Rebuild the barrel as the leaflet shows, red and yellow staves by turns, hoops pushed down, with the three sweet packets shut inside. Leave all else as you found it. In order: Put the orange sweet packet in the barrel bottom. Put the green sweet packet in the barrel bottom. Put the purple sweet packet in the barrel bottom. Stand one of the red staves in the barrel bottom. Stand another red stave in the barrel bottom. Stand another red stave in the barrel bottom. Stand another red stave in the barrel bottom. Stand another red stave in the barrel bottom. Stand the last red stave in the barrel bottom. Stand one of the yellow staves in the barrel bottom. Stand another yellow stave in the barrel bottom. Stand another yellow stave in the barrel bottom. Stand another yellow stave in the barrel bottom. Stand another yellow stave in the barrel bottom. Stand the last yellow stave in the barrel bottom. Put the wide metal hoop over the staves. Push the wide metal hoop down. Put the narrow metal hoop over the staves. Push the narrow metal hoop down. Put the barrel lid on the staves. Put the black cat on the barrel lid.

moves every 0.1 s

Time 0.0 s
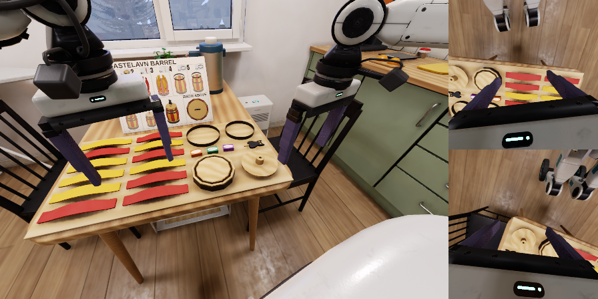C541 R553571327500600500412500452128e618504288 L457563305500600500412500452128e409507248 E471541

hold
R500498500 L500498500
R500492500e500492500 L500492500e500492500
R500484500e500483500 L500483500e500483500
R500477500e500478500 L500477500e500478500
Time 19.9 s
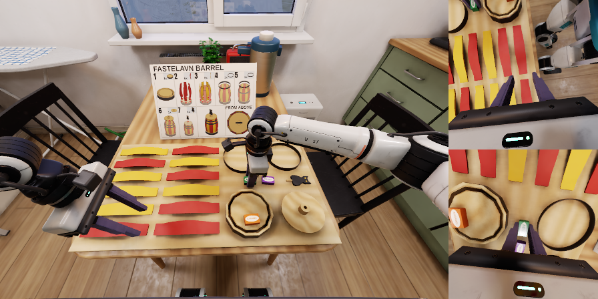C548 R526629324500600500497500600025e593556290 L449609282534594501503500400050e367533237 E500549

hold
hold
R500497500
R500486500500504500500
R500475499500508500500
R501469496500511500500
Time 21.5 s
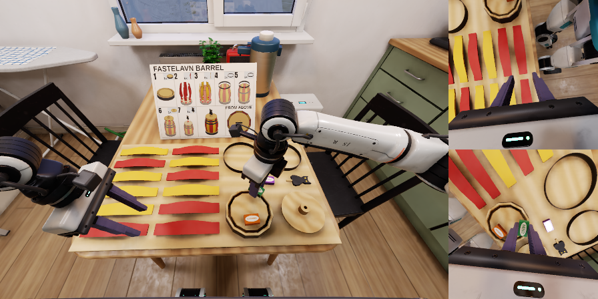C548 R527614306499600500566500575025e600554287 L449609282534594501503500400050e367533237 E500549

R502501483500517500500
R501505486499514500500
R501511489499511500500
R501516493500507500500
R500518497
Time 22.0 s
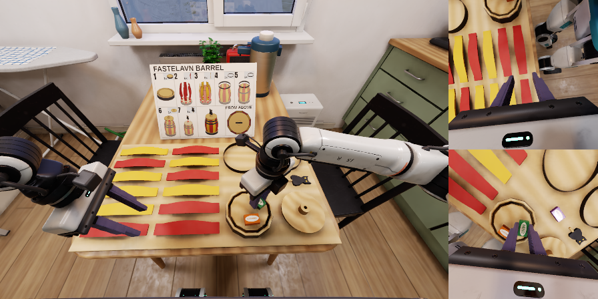C548 R528619300499600500580500560025e602557285 L449609282534594501503500400050e367533237 E500549

R500512500
R500504500
R500501500
hold
R500500500500500500511
hold
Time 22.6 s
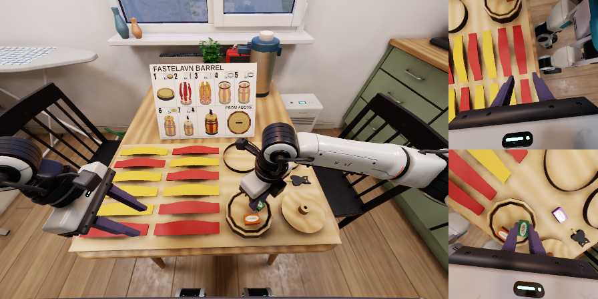C548 R528622300499600500580500560025e602559284 L449609282534594501503500400050e367533237 E500549

hold
hold
R500498500
R501487501500499500500
R502477504500497500500
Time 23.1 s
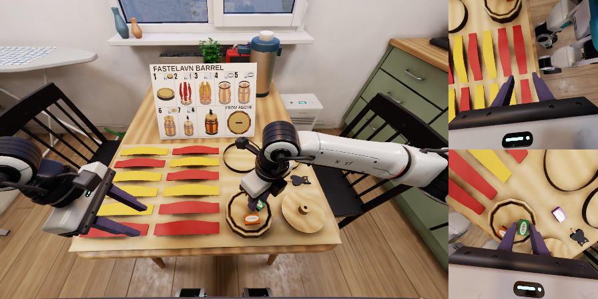C548 R528619300499600500580500561036e602558285 L449609282534594501503500400050e367533237 E500549

R505482509500491500500
R507492514500485499500
R509498516500483499500
R509501516500483500500
R509502516500483500500
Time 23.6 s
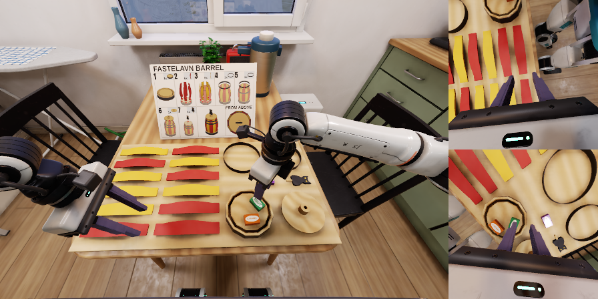C548 R532614307500600500561500579036e604553285 L449609282534594501503500400050e367533237 E500549

R509502516500483500500
R510502516500483500500
R510502516500483500500
R509503517500483500500
R509505517500483500500
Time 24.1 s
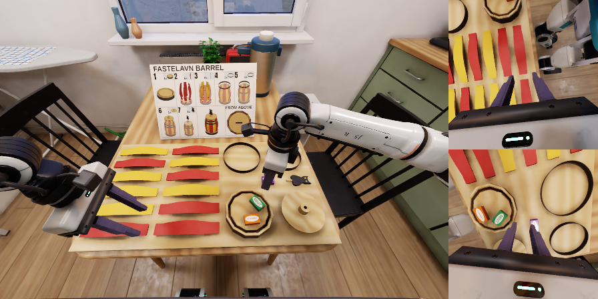C548 R537616316500600500532501595036e605551285 L449609282534594501503500400050e367533237 E500549

R509507516501483500500
R509507515501484500500
R507506513500486500500
R505505510500490499500
R503503505501495499500
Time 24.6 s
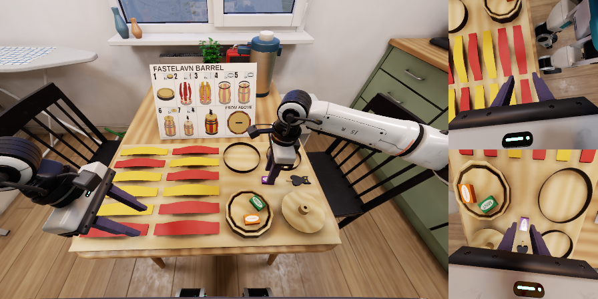C548 R541619324500600499505501600036e605551285 L449609282534594501503500400050e367533237 E500549

hold
hold
hold
R499510500
R499519499499501501500
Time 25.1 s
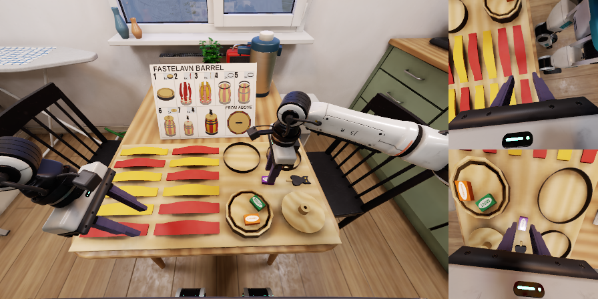C548 R542621324501600500504500600036e605552285 L449609282534594501503500400050e367533237 E500549

R499522499
R500519500
R500511500
hold
R500500500
R500500500500500500481
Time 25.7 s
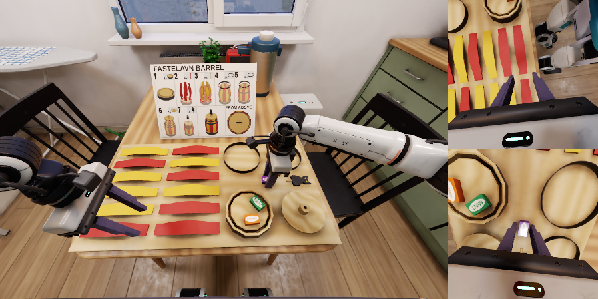C548 R541629324500600499504501600036e605555284 L449609282534594501503500400050e367533237 E500549

R500500500
hold
hold
hold
hold
R500498500
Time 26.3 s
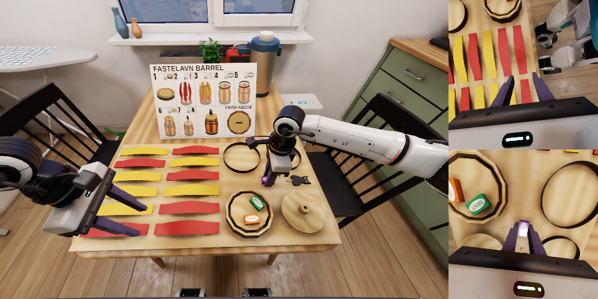C548 R541629324500600499504501600025e605555284 L449609282534594501503500400050e367533237 E500549

R500485500500495500500
R500471500500490500500
R497467497500486500500
R493471493500483500500
R489482489500481500500
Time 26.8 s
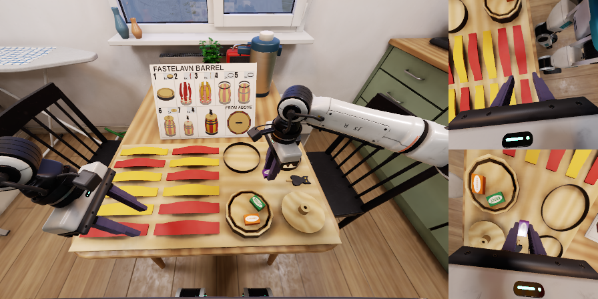C548 R539615322500600500480500598025e605549285 L449609282534594501503500400050e367533237 E500549

R485492486500481500500 L501501500
R484497485500482500500 L509503500
R483499484499482500500 L520506501
R483501484499482500500 L530509502e511498537
R483501484500481500500 L536511501499500500500e516498545
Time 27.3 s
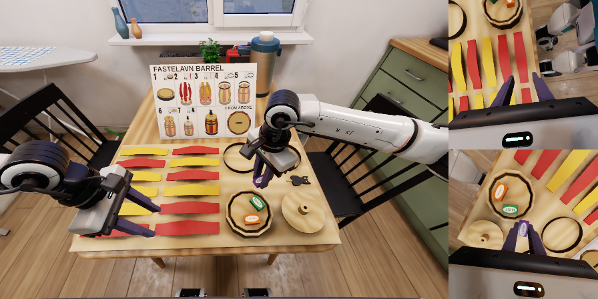C548 R530614313500600500447500584025e601549288 L460612283534594501503500400050e370533247 E500549

R483501484500481501500 L539512501e521501547
R483500484500482501500 L537512502
R484500484500482500500 L530508502
R483500484500482500500 L521505500
R483500484500482500500 L511503500
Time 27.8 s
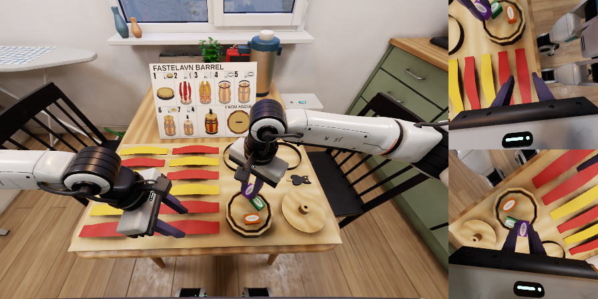C548 R521613304499600500420500560025e596549291 L476616283534594500503499400050e381534268 E500549

R483501484500482500500
R485504486499484500500
R488509489499486500500
R493516493500492501500
R497520497
